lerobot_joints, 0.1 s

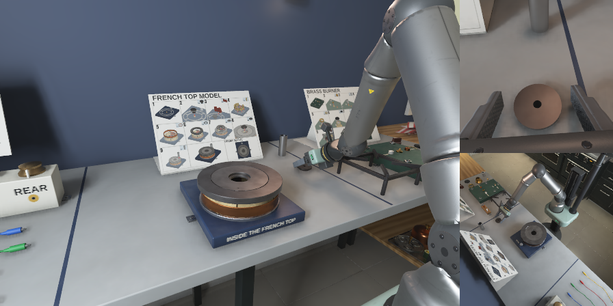R joints 27 35 -5 116 128 34 30, 614 -239 888, 82 -1 -57, -1 -100 0, 76. Torso joints 474. Base. Camera -40 387 1236, 85 -40 -34, -43 -90 1
{"j1.pos": 27.0, "j2.pos": 35.3, "j3.pos": -5.0, "j4.pos": 115.8, "j5.pos": 128.1, "j6.pos": 34.5, "j7.pos": 29.9, "grip.pos": 69, "t1.pos": 473.7, "forward.pos": 0.0, "left.pos": 0.0, "turn_left.pos": 0.0}

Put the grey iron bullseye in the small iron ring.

{"j1.pos": 26.8, "j2.pos": 36.1, "j3.pos": -5.2, "j4.pos": 115.7, "j5.pos": 128.8, "j6.pos": 34.8, "j7.pos": 29.3, "grip.pos": 69, "t1.pos": 473.7, "forward.pos": 0.1, "left.pos": -0.2, "turn_left.pos": 0.0}
